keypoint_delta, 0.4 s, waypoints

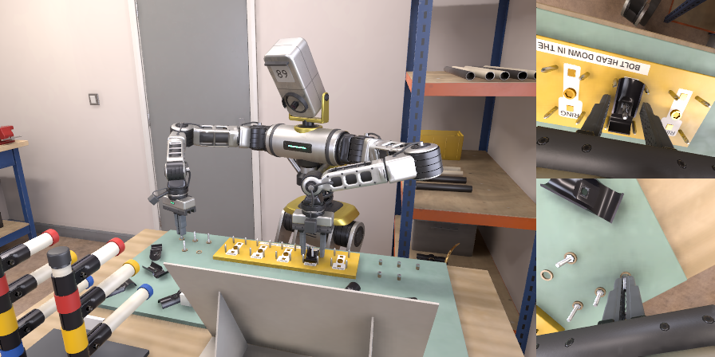R -300 539 1191, 0 100 0, -79 0 61, 4. L 118 537 1024, 0 100 0, 95 0 -30, 44. Base. Camera 582, -1 29 96, 100 2 0

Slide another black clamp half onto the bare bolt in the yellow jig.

R539453482496500502505500498 L491462476506500505494500496
